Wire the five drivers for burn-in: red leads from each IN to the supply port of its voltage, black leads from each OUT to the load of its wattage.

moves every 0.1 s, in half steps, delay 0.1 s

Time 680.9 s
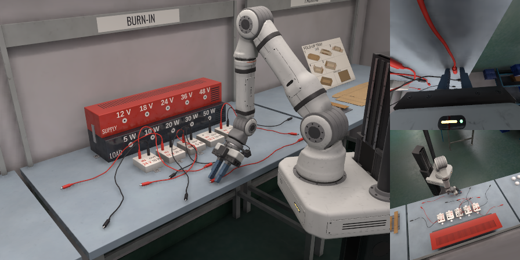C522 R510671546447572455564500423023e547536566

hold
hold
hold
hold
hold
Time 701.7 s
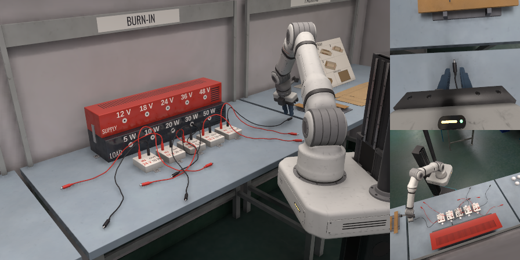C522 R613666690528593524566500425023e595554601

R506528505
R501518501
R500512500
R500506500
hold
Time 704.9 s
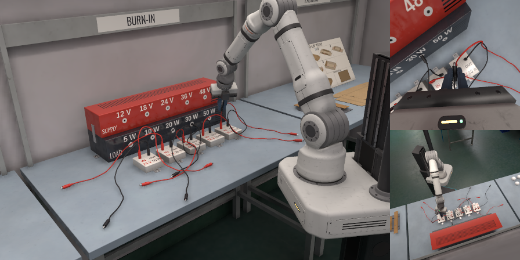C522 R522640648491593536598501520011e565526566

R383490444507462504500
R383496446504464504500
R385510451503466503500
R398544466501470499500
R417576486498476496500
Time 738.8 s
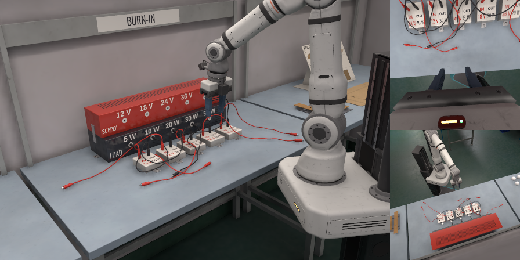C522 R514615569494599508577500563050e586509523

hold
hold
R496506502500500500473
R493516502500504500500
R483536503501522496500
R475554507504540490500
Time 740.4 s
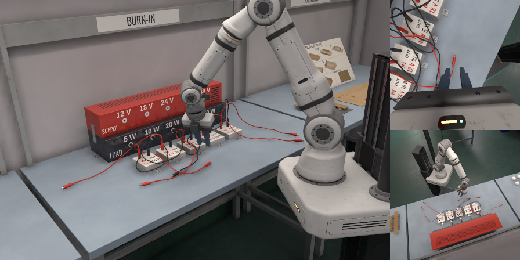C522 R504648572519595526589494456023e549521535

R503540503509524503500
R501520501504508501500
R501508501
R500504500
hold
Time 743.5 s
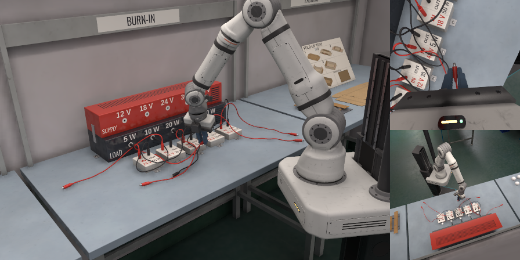C522 R502649588509595529592502462011e548523542

R458444584497440503500
R458454587499438501500
R455462589503438500500
R453468592507436501500
R444480598510434501500
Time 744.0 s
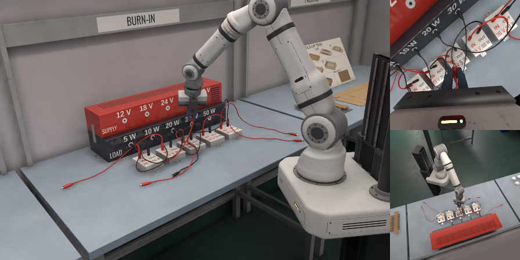C522 R491635611492596527598504517011e554523548

R440492603511436500500
R437506597511446500500
R438514584511458500500
R451514561507476501500
R467512538504492501500
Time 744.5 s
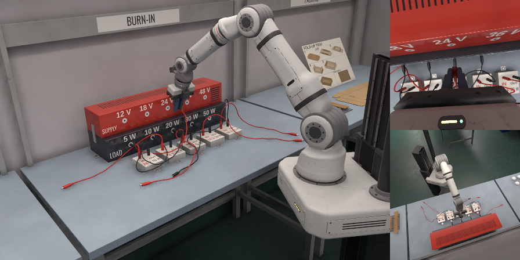C522 R475635637478594527579500562011e547534563

R484506518
R495502506
R497500503
hold
hold
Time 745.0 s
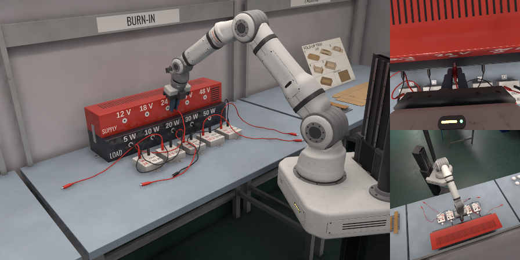C522 R471636641477593528578500563011e543538567

hold
R500500500
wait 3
R496500504
R490500510
R490500510
R492498509
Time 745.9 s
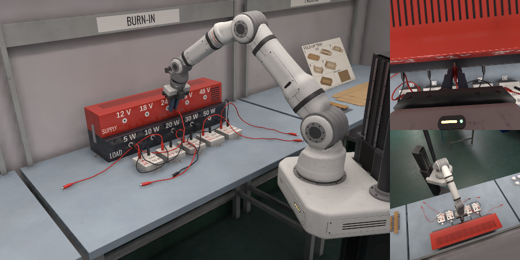C522 R470637642478593528578500563011e543540567

R495498509
R493498510
R492500512
R491500513
R489500515
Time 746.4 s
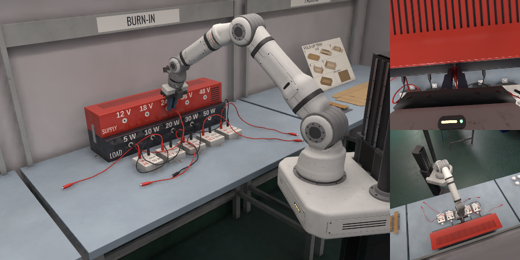C522 R468636644478593528578500563011e541542569

R488500516
R488500516
hold
R495500506
R497500503
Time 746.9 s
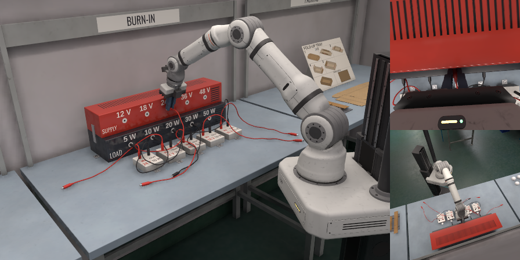C522 R467636646478594527578500563011e540544570

R500500500
R503500497
hold
hold
R500500500
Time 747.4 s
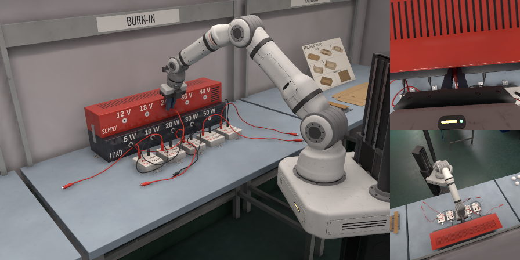C522 R467636646477593529578500563011e541543570

R497500503499500499512
hold
R499500501
hold
hold
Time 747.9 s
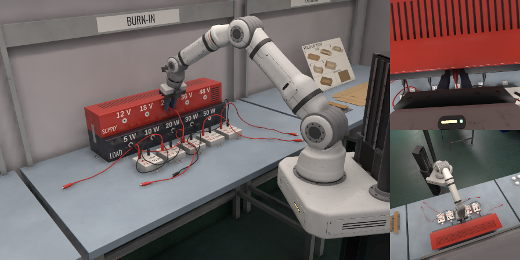C522 R467637646478593528578500563023e540543570

hold
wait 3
R503492497
R507480493
R515452481
R521428465500494500500
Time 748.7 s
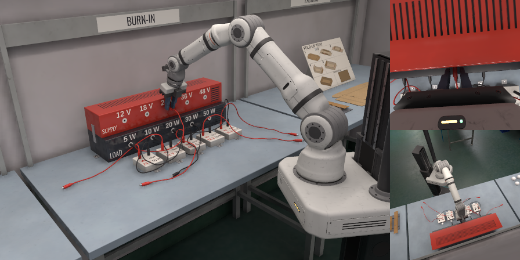C522 R467635645478593528578500563023e541542569

R529426437501476499500
R531440411501456496500
R527472394498442493500
R520504390497434492500
R514526393497432492500
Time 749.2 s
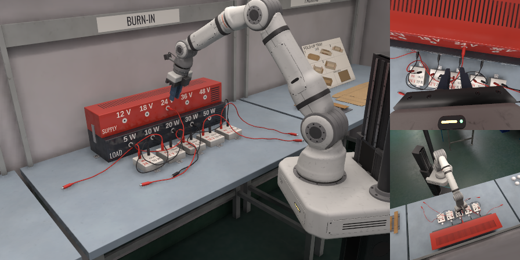C522 R474619626473594521556498583023e553526556

R512534399495432493500
R512538402496432496500
R510540403499432499500
R510538403499432501500
R510538403497432503500
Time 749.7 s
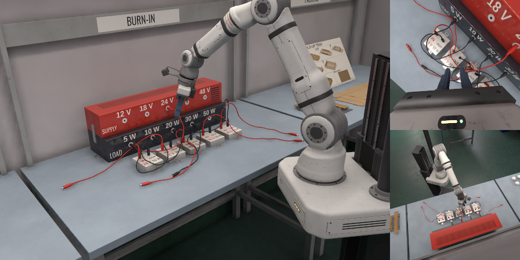C522 R478628598470595501495498600023e556522548

R510544403499432504500
R509554402497432506500
R506570408496436504500
R505582421494442503500
R502580448494456503500
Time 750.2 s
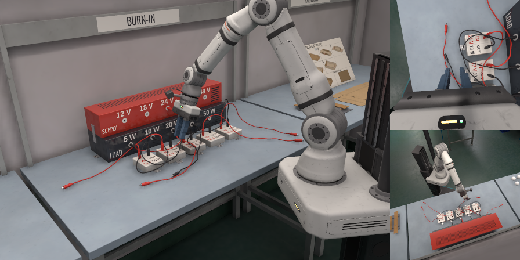C522 R480642572472594480437498578023e552523546

R499568475494472500500
R498542493
R499520499499496501500
R501506499
R501504499
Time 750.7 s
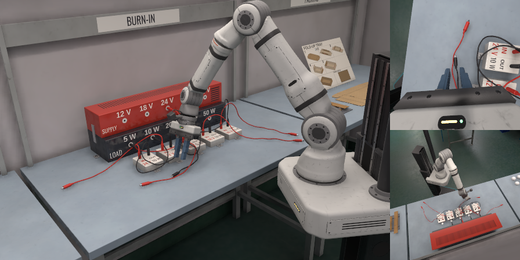C522 R480657564477593470421500561023e543530550

hold
hold
hold
R491520492500500500494
R482540484
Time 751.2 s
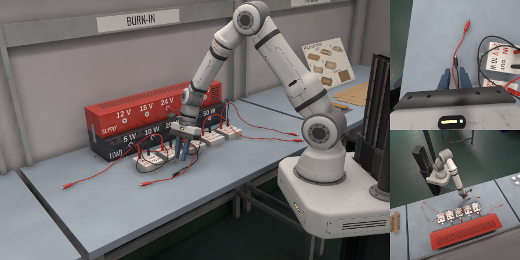C522 R480658564477593470421500561023e542530550

R479548481
R482544484500502500500
R490534488
R493524493
R490512505
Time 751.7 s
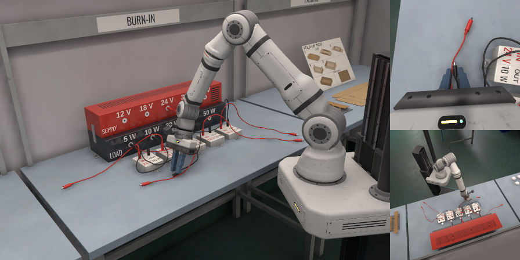C522 R476669560477593470421500562017e534537552

R485504510
R489500509
R497502503
R500506500
R500510500
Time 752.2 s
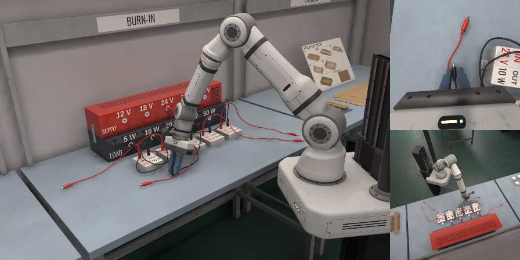C522 R474671561477593470421500561017e532539553

R500508500
hold
R500508500500500500483
hold
hold
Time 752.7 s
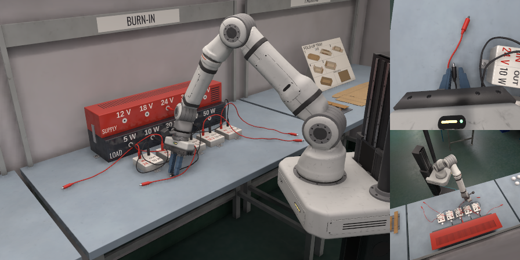C522 R474671561477593470421501562013e532540553

hold
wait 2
R499498501
R500486503
R505452510503504503500
R511420518504510504500
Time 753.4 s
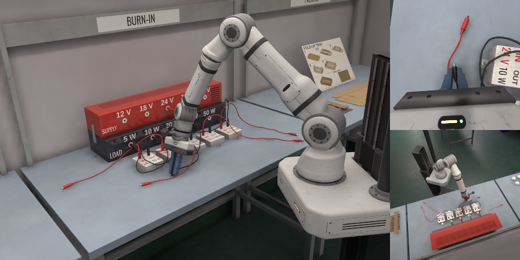C522 R473671562477593470421500562011e532539553

R515398533507520504500
R522392547509530505500
R532402568507540507500
R542422588506546505500
R549448603503552500500
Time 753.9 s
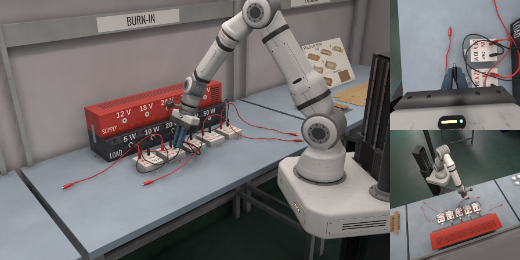C522 R479645573466593483438492578011e551523547

R552468611500556497500
R555482617499558499500
R556494620499560499500
R556500620497560497500
R557500618499560499500
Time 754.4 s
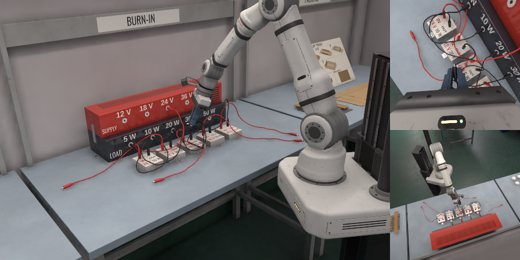C522 R493636603463593502486492599011e563520551

R557500618500560500500
R557500618500558503500
R557504618499556504500
R557504618500554506500
R555506617503550506500
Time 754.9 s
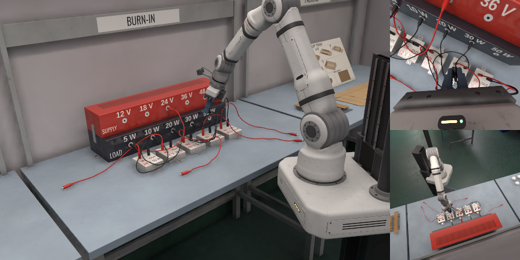C522 R509636635467592519540495591011e567524562

R552514614503548506500
R538544603499542504500
R520574587494534503500
R501590561494522500500
R489586536496512499500
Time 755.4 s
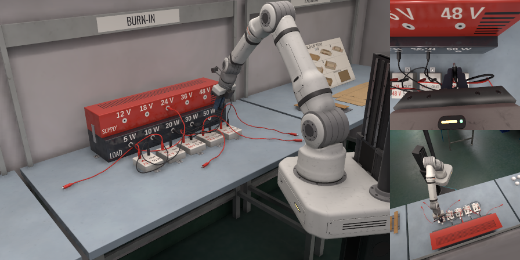C522 R521646664474592530574499567011e566535579

R487564517499506499500
R490542510500502500500
R496522504
R497508503
R497504500
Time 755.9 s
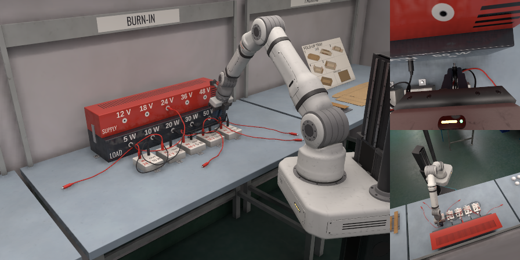C522 R519661670476592530578500562011e562546588

hold
hold
hold
R500500500
hold
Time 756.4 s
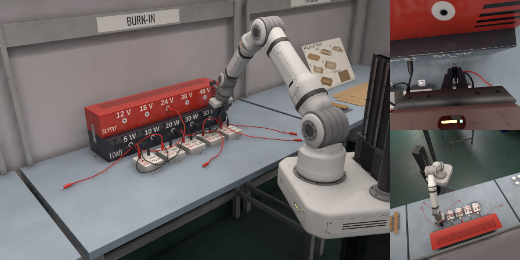C522 R518661670476592530578500563011e562546588

hold
hold
R495502506
R489502509
R488502510
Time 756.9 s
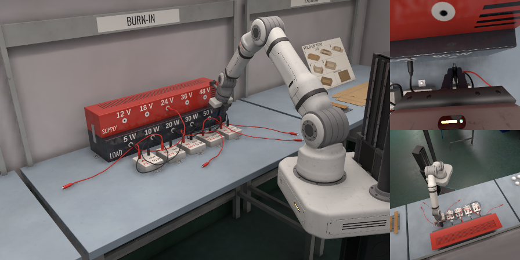C522 R518661670476592530578500563011e561547588

R490498510501500501500
R493498507
R492500509
R490500510
R489502515
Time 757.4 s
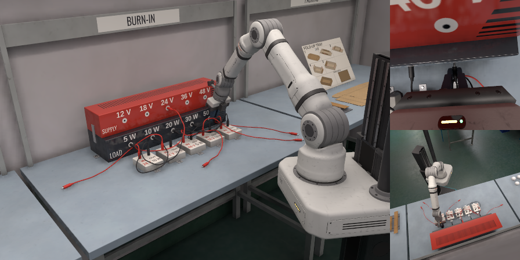C522 R516661672476592530578500563011e560548589

R487502517
R485502519
R485502519
hold
R493502510
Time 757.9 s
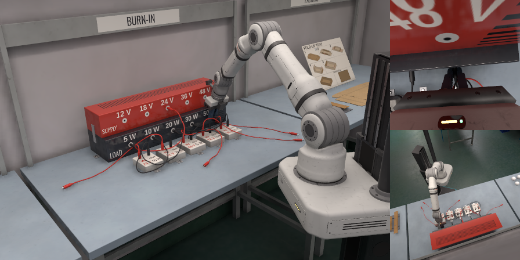C522 R514661674477593529578500563011e559551591

R495502506
R499502501
R501502499
hold
hold
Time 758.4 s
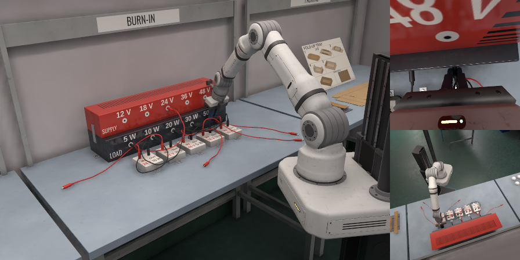C522 R514661674476592530578500562011e560550590

R499502501
R497502503499500499512
hold
R499502501
hold
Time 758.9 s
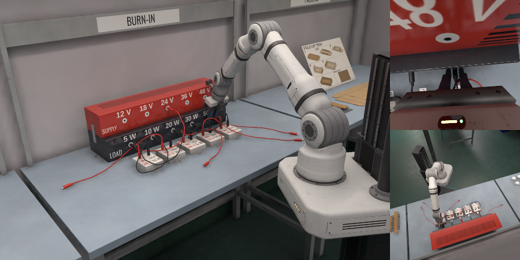C522 R514662674476592530578500562023e559550590

hold
hold
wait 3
R501492499
R505478494
R514448485
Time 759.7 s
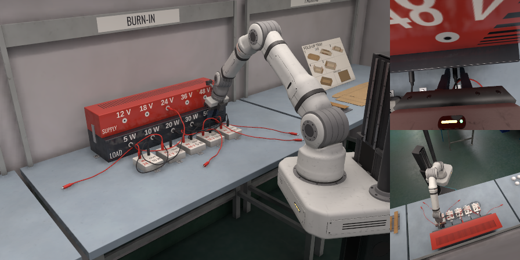C522 R514661674476592530578500562023e560550590

R526422475499506501500
R551414463494526503500
R575424452489548506500
R589448448485560505500
R594472451482566502500
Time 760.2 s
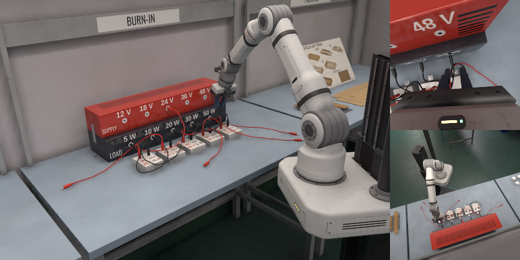C522 R525643666479593531588504546023e567534578

R593490455482568502500
R590498458483568501500
R588502458486568501500
R583504460489568498500
R581504460490570496500
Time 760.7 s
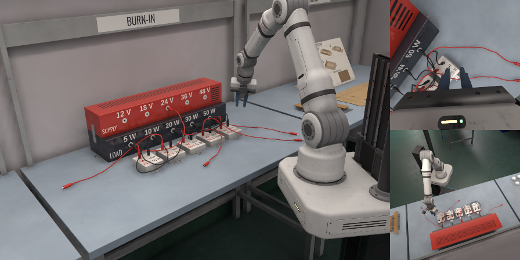C522 R550639653495597525598509484023e577525569

R582504461493570496500
R582504461496568496500
R581502463498568496500
R581502463501570493500
R583504460503570491500
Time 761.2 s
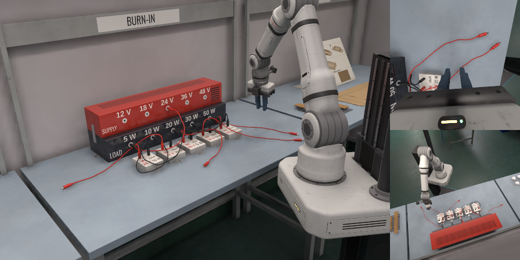C522 R572640643512598517568504427023e582521564

R585510459501568490500
R585518459502568489500
R585536461502568486500
R581552463498564485500
R556564475497548486500
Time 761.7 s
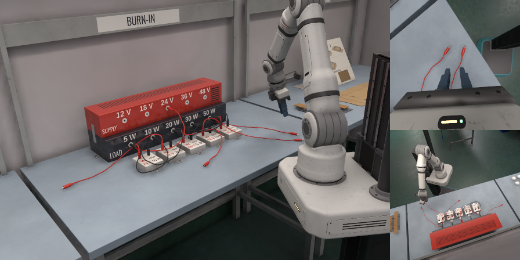C522 R595644631529595506510503401023e587521565

R528564488495530490500
R508544497497514494500
R503520500
R500506500
R500504500500500500500
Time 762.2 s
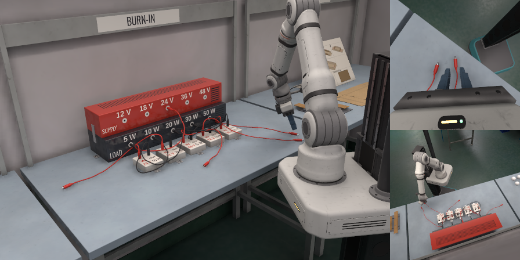C522 R603657628537593494485500401023e588528576

hold
hold
hold
R508520497
R518540495500502500500
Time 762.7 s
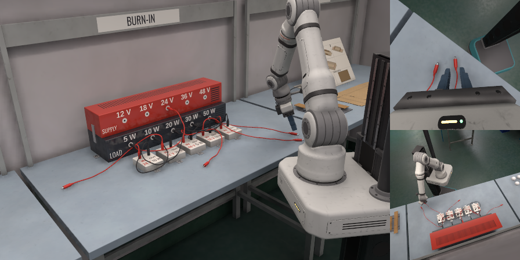C522 R603658628537593495485500401023e588528576

R524548495
R521544495
R514536497
R507528498
R503520500
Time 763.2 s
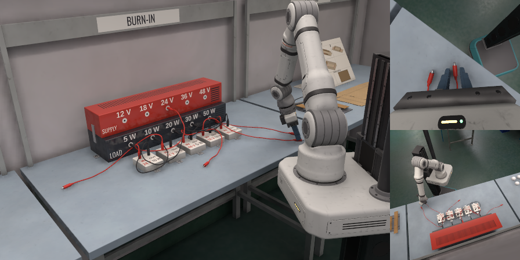C522 R608669627537593494484500401023e590534584

R501514499
hold
R500504500
R500504500500500500477
hold
hold
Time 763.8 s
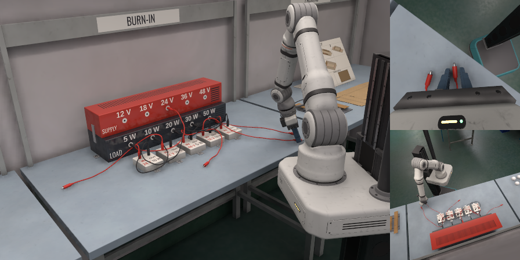C522 R609672626537593494484500401022e590536586

hold
hold
hold
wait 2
R500496503
R497484503
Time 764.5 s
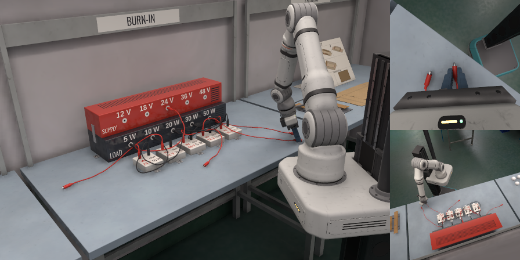C522 R609672626537593494484500401011e590536586

R487454499503494500500
R474428495504486501500
R445418492504472504500
R415424489502458504500
R395440487499448504500
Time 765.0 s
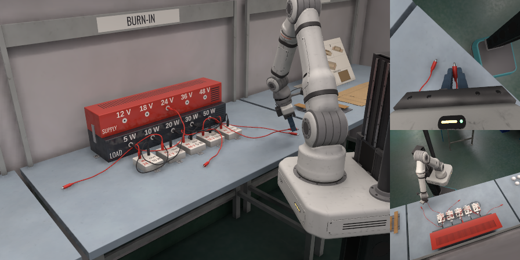C522 R600656626535594503500503400011e587526574

R383460485493442505500
R378474485490440505500
R373480484490438505500
R375484482492436503500
R375484482492436503500
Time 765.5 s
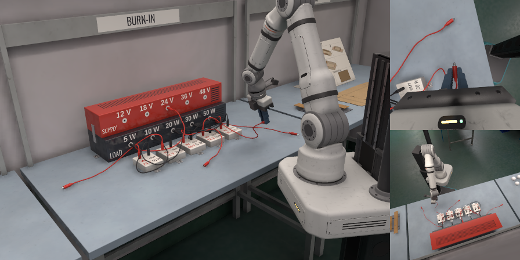C522 R567646621527595515553498415011e577519559

R373484484492436503500
R373482484492434503500
R373484484494434503500
R373484484497436503500
R373482484497438503500
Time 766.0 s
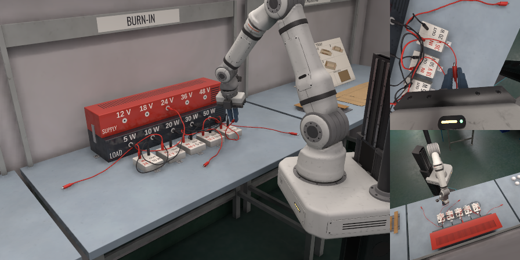C522 R533642617514597522592495461011e567519553

R373482484497440503500
R375484485499440504500
R375484485500442503500
R373482484502446504500
R372484485503448506500
